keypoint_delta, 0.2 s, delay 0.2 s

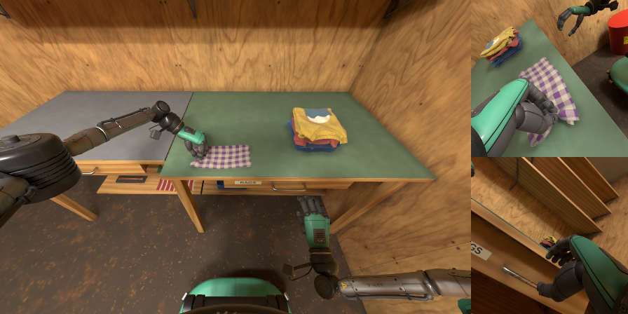R 233 538 251, 1 48 88, 1 -88 48, 47, tips 15 16 124, 21 78 125, 4 78 125, -13 78 121, -27 80 109. L -148 477 440, 5 99 -10, -100 6 1, 0, tips 15 -37 125, 20 -50 126, 4 -51 125, -13 -47 122, -27 -49 110. Base. Head 0 40. Camera 1293, 0 74 68, 100 0 0

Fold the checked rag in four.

R500500501500497501500504497t500500500i500499500r500499500l500499500 L506482494496501515496502515t504467484i498520491m501510496r500500500l500500500 B500500500
